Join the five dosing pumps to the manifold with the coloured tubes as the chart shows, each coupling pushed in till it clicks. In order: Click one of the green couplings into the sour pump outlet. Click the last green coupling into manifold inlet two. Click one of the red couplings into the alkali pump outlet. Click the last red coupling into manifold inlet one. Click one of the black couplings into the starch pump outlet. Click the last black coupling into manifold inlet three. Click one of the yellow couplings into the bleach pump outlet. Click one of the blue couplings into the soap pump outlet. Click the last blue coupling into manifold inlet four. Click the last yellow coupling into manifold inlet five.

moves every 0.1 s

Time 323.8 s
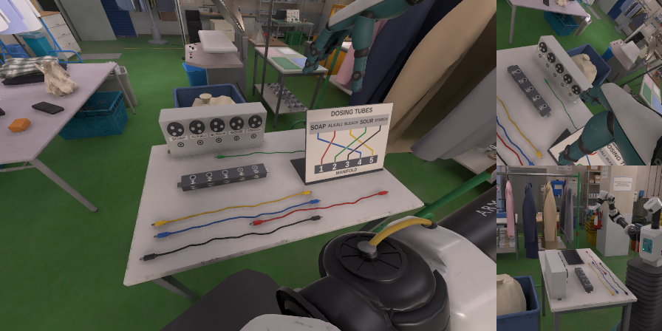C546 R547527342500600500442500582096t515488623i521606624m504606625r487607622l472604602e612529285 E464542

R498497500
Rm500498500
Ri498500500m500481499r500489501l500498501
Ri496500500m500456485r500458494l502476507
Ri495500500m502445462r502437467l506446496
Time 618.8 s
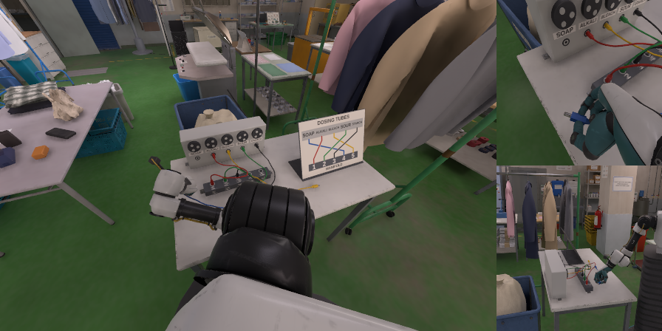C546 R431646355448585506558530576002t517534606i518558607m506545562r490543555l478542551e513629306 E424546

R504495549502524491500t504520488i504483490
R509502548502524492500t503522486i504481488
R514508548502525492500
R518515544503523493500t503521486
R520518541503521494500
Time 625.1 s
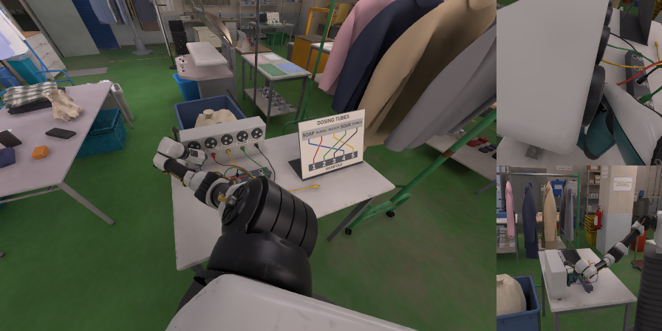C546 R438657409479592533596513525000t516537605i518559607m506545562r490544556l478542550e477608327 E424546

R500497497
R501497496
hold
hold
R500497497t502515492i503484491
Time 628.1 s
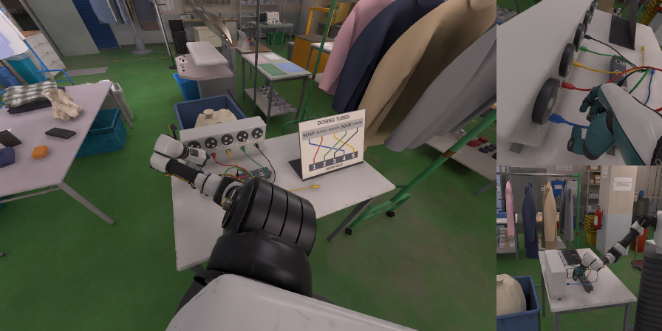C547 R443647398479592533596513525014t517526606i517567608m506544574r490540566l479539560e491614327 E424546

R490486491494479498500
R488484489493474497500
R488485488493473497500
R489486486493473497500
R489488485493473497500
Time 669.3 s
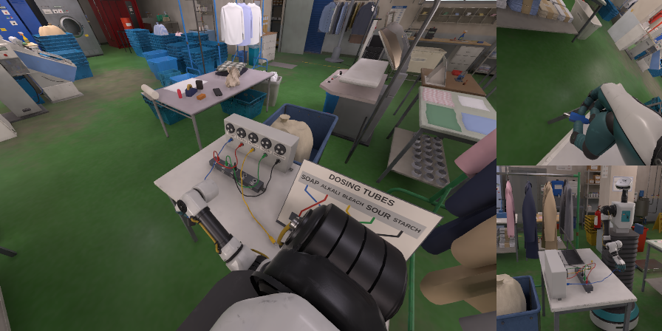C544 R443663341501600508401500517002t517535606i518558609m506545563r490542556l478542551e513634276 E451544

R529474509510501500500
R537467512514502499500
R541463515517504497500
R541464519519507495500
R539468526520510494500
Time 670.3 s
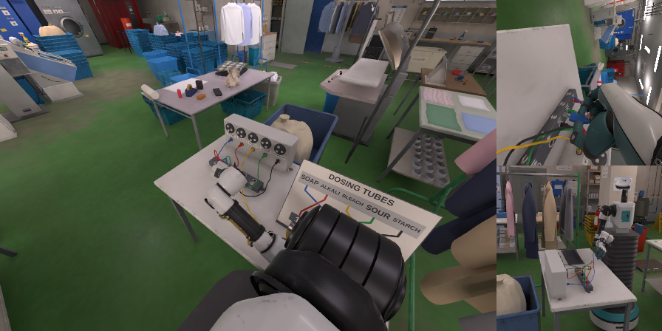C544 R483635374531573561412498547002t517535606i518558609m506545563r490542556l478542551e537634283 E451544

R532495548518514493500
R532503549516513492500
R530514548513510493500
R526522545511507494500
R518528534507503494500
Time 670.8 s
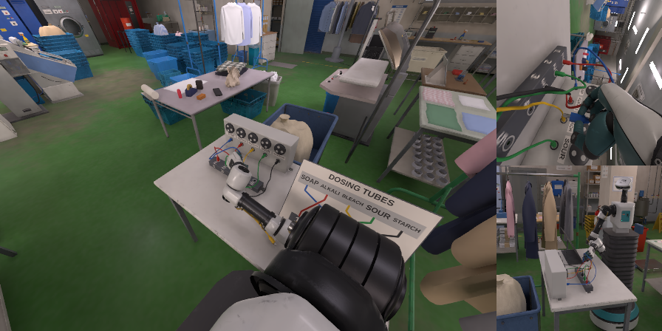C544 R499640398550553569421495561002t517535606i518558609m506545563r490542556l478542551e548629294 E451544

R511529524503500495500
R505526512501499497500
R501521504
R500513500
hold
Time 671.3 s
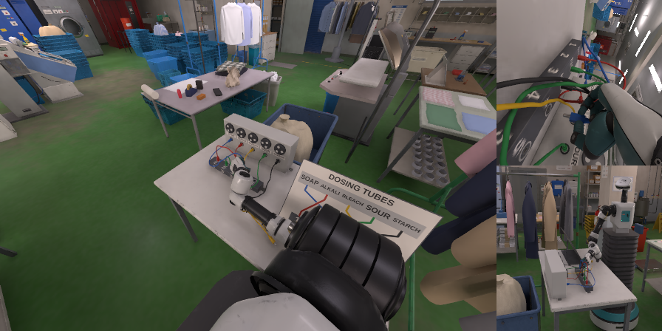C544 R501650403551550570420497561002t517535606i518558609m506545563r490542556l478542551e547629295 E451544

hold
Rt504523485i506476483r499501500
R499499500
hold
R499500500501500501500
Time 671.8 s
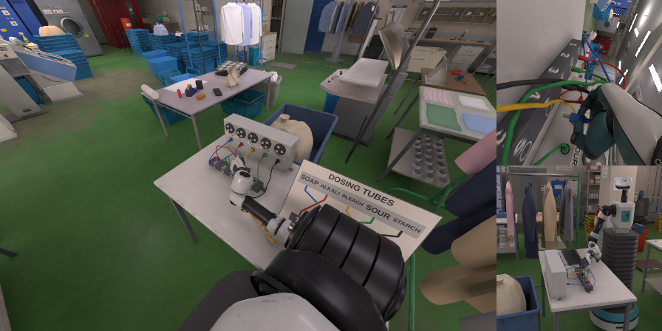C544 R501651403551550570420497560002t517535607i518558609m506545563r490543556l478542551e547629295 E451544

R499503500502500502500
R500505500503500503500
R500506499504500503500
R500506499
R499508499
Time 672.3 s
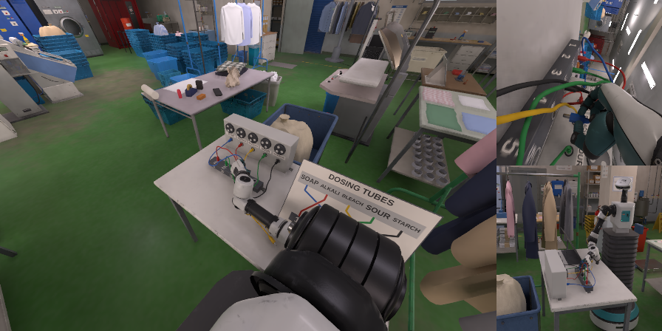C544 R501654403549548573420490560002t517535607i518558609m506545563r489543556l478542551e548629294 E451544

R499508500500500500500
R499508500
R500507500
R500507500
R500505500
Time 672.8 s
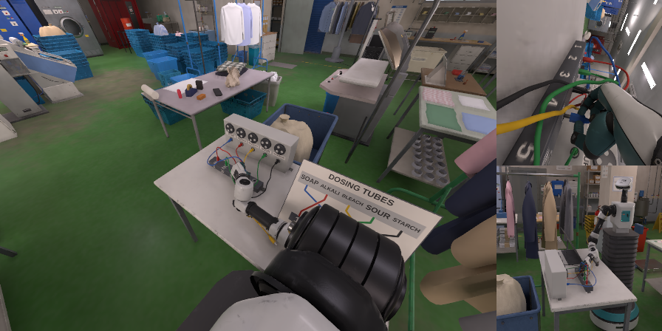C544 R501658403548548573420490559002t516535606i518558609m506545563r489543556l478542551e547629294 E451544

R500504499
R501504499
hold
hold
R501504499500501501500
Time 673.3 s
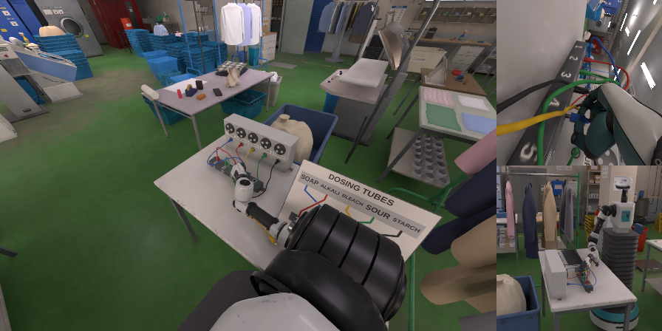C544 R501659403548548573420490559001t516535606i518558609m506545563r489543556l478542551e548629294 E451544

R501506498501501502500
R502507498502500502500
R502507498
R502506497501500501500
R503507497
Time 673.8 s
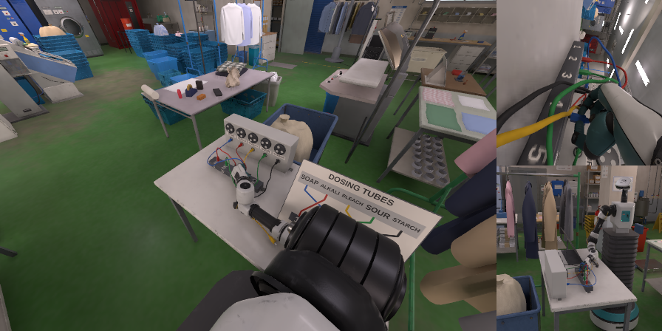C544 R502660403546548575421484559001t516535606i518558609m506545563r489543556l478542551e549629293 E451544

R503507498500501501500
R502506498499501500500
R502506498
hold
hold
R502509497
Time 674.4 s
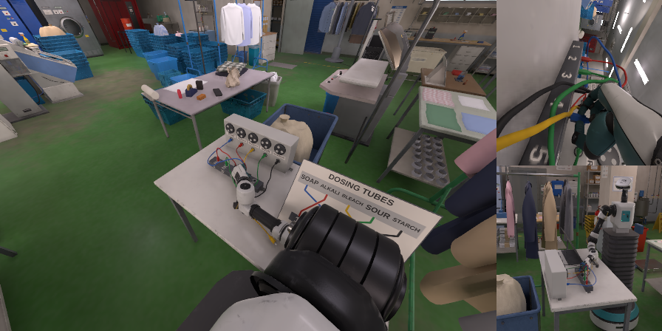C544 R502660403546548575421483559001t515535606i518558609m506545563r489543556l478542551e549629293 E451544

R502510496
R504510495
R506510496
R507509498
R506510500
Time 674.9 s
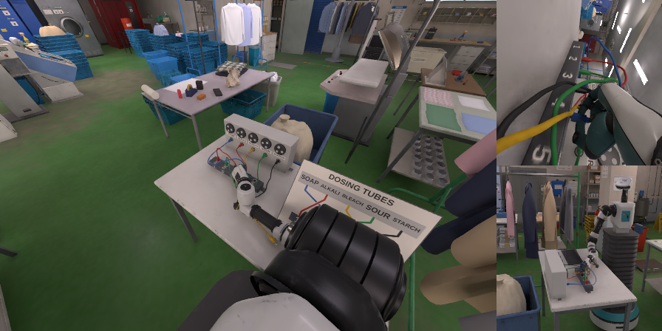C544 R502661403545548575421482559001t515536606i518559610m506545563r489543556l478542551e550629293 E451544

R504510501
R501510502
R500510501
R499510499
R501507498
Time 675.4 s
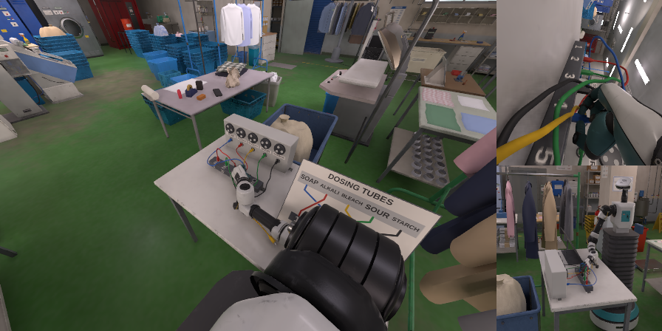C544 R502662404546548575421483559001t514536606i518558610m506545563r489543556l478542551e548629294 E451544

R504508498
R504508498
hold
hold
R501500500
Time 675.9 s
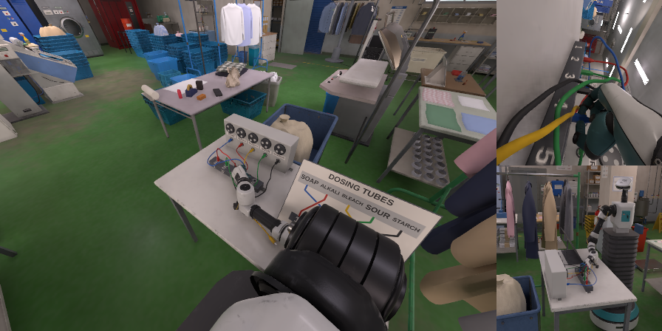C544 R502662403546548575421483559001t514536606i518559610m506545563r489543556l478542551e549629293 E451544

R502501500
R502499500
R502498500
hold
R501498500
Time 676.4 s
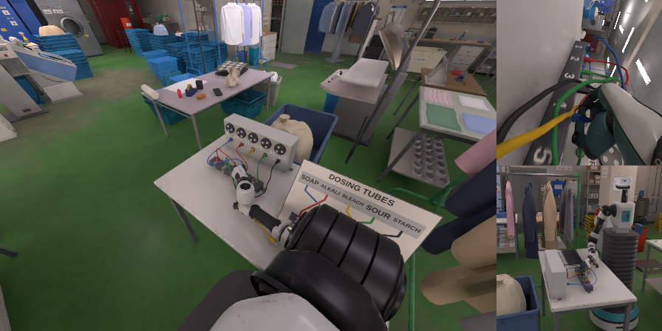C544 R502661403546549574421484559001t515536606i518558609m506545563r489543556l478542551e549629293 E451544

hold
hold
Rt505520487i505478484m500500501l500500501
Rt503510495i502489492m500499505r500500503l501498504
Rt502496499i500504497m500501507r501496506l501498506
Rt501491501i499509498m500499509r501497508l501498507
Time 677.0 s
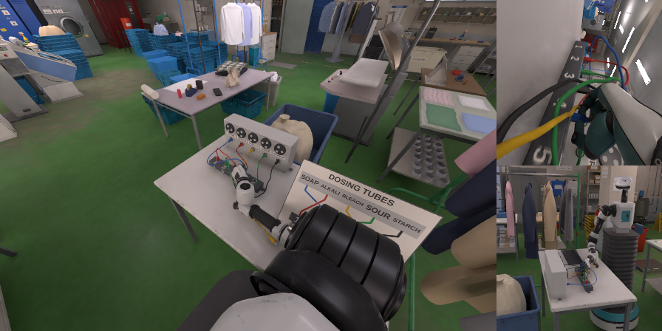C544 R502661403546548574421484559002t516535605i518559608m506545567r490542559l478540554e549629293 E451544

Rt502489502i499510499
Rt501493501i499508500m500499504r500501504l501499503
Rt500498500i499505501m500500502r499500503l500500502
Rm500500502r499500503l500500501
hold
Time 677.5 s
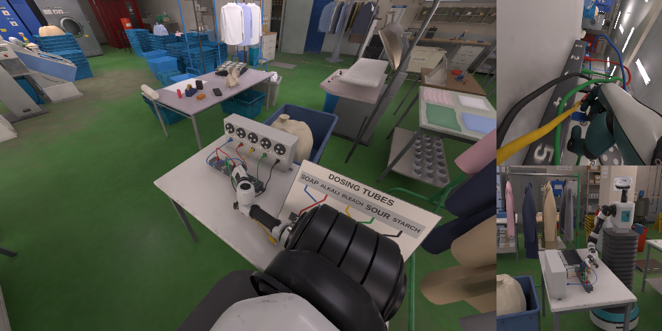C544 R502661403546548574421484560016t517526607i517570607m506544573r490540566l479539560e549629293 E451544

hold
Ri500499500m500500501
Rr500501501
R498497497
R496493493i500499500
R492485488
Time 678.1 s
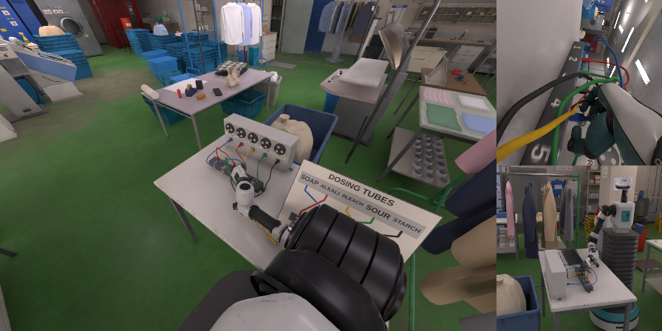C544 R501660401546548574421484559015t517526607i517568608m506544575r490541568l479539560e549629292 E451544

R489476482r500500499
R486468479
R486462478
R490469483i500499500
R495484491
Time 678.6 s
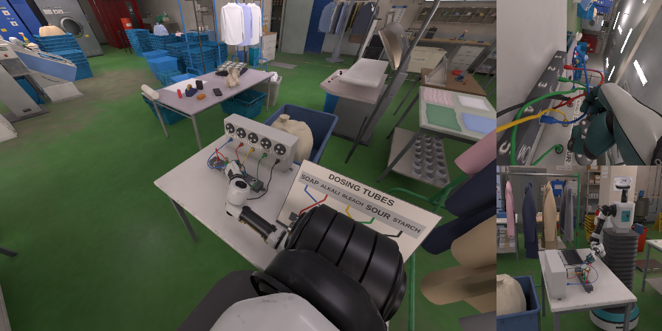C544 R496644392546548574421484559014t517526607i517568608m506544575r490540567l479539560e548632287 E451544

hold
hold
hold
hold
R499498499
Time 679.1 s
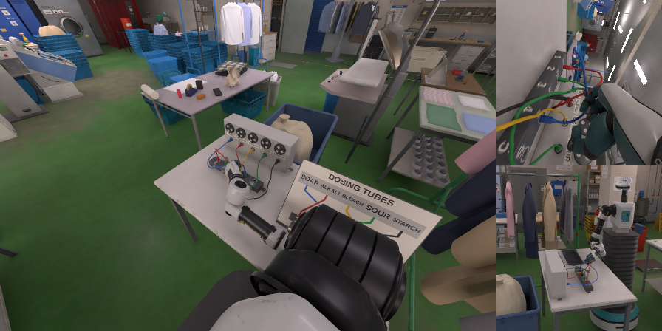C544 R495644392546548574421484560014t517526607i517567608m506544575r490540567l479539560e547632286 E451544

R498498500
R498498500
hold
hold
R495497489501500500500
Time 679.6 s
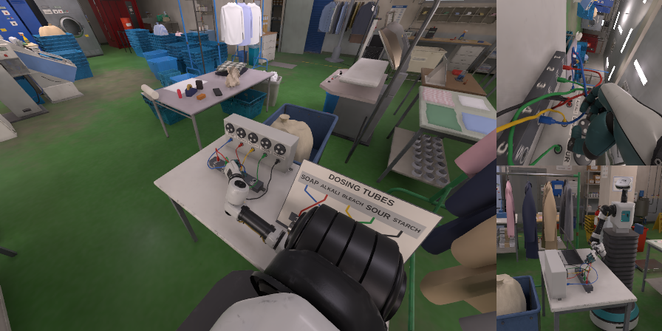C544 R495644391546548574421484560014t517526607i517567608m506544575r490540567l479539560e547632286 E451544

R491497476
R489496462497498500500
R490497455493497501500
R498502461486493501500
R506508471480489500500
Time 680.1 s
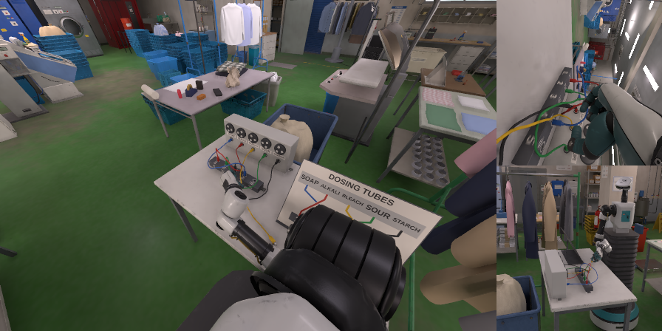C544 R492645373540559570417491555014t517526607i517567608m506544575r490540567l479539560e545635272 E451544

R510512479477487497500
R511514480476486494500
R511513480477485491500
R511512480478485490500
R511512480478485489500
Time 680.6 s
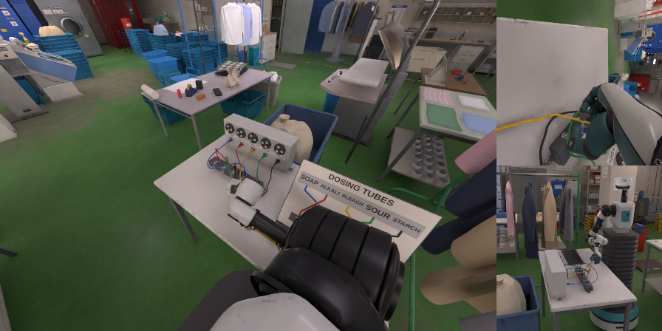C544 R497653361534579551407521529014t517526607i517567608m506544575r490540567l479539560e561628281 E451544

R512511480478485489500
R513510480478485489500
R514509480478485489500
R515508479478485490500
R516507479478485491500
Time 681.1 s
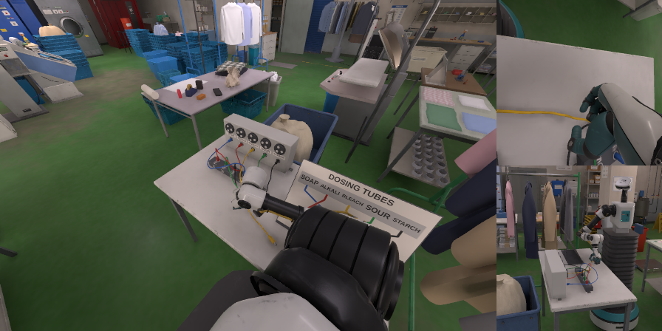C544 R505659349538588528410543488014t517526607i517567608m506544575r490540567l479539560e573615298 E451544

R517506479477485492500
R518505479476485494500
R519503479476486496500
R521502478475487497500
R522501478475487499500
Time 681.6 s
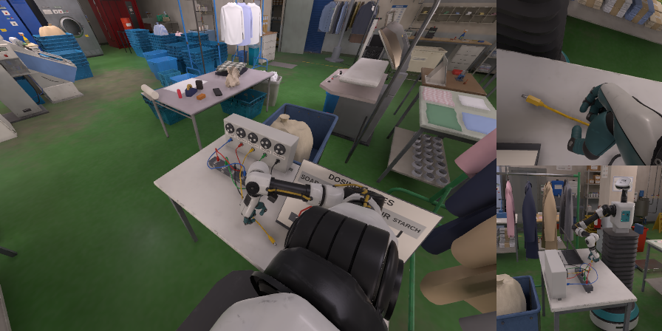C544 R516662336542591500423536447014t517526607i517567608m506544575r490540567l479539560e580599311 E451544

R523501478475488502500
R524503478475490504500
R522505480477492505500
R515511487484495504500
R506515494492498502500
